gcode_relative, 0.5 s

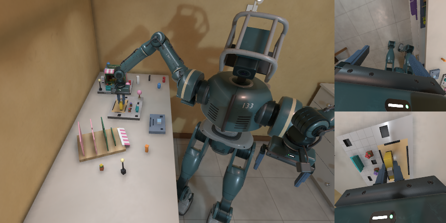R 28 -666 845, -1 0 -100, 47 -88 -1, 17. L 359 211 1110, 0 0 -100, 0 -100 0, 110. Base. Camera 886 64 1624, -72 -34 -60, -47 88 7

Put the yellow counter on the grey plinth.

T1 G91 G1 X0.2 Y-0.9 Z-5.8 A0.0 B0.0 C0.0 S10.0
